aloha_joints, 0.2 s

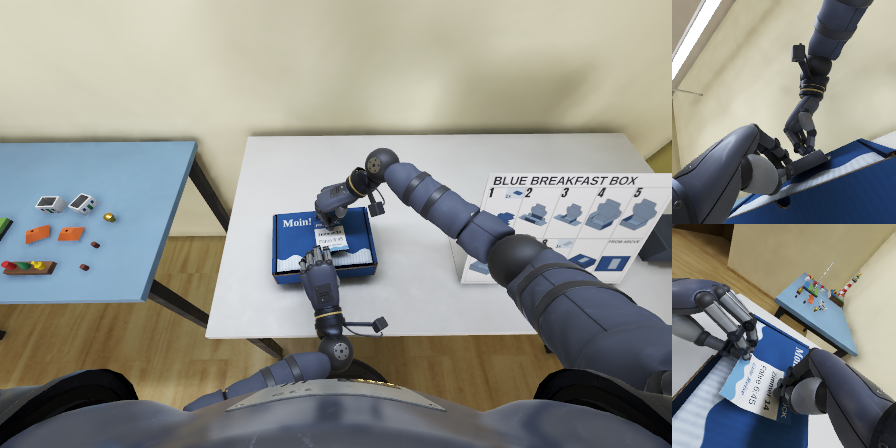R joints 44 15 -58 70 79 -67 -55, 503 14 89, -10 4 -99, -1 100 4, 0, tips 14 57 118, 21 45 123, 4 44 121, -12 48 120, -27 53 110. L joints -4 9 -61 84 -102 -76 115, 417 28 100, 87 11 -48, -45 -20 -87, 0, tips 16 -44 123, 21 -54 125, 4 -54 125, -12 -50 122, -28 -52 109. Torso joints 809. Base. Head 0 58. Camera 118 0 726, 52 0 -85, 0 -100 0
[-0.070, 0.154, -1.068, 1.474, -1.779, -1.332, 2.008, 0.00, 0.016, -0.044, 0.123, 0.021, -0.054, 0.125, 0.004, -0.054, 0.125, -0.012, -0.050, 0.122, -0.028, -0.052, 0.109, 0.768, 0.269, -1.009, 1.216, 1.378, -1.164, -0.959, 0.00, 0.014, 0.057, 0.118, 0.021, 0.045, 0.123, 0.004, 0.044, 0.121, -0.012, 0.048, 0.120, -0.027, 0.053, 0.110, 0.809, 0.000, 0.000, 0.000, -0.001, 1.021]

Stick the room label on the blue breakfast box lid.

[-0.070, 0.154, -1.067, 1.475, -1.778, -1.331, 2.007, 0.00, 0.017, -0.057, 0.117, 0.021, -0.045, 0.121, 0.004, -0.049, 0.122, -0.012, -0.050, 0.122, -0.027, -0.053, 0.109, 0.742, 0.293, -1.014, 1.267, 1.368, -1.161, -0.927, 0.00, 0.020, 0.080, 0.102, 0.019, 0.028, 0.113, 0.005, 0.039, 0.119, -0.012, 0.051, 0.122, -0.027, 0.054, 0.110, 0.809, 0.000, 0.000, 0.000, 0.001, 1.020]
